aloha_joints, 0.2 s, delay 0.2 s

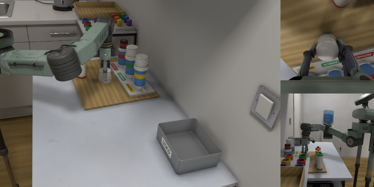R joints 52 103 -81 113 -75 94 -106, 667 44 51, 0 0 -100, 21 98 0, 56. Torso joints 611. Base. Camera 435 -1059 652, 31 79 -53, 95 -31 8
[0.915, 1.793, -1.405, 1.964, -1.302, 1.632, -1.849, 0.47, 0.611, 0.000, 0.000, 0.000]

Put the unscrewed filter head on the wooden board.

[0.915, 1.792, -1.407, 1.965, -1.304, 1.631, -1.849, 0.64, 0.611, 0.000, 0.000, 0.000]
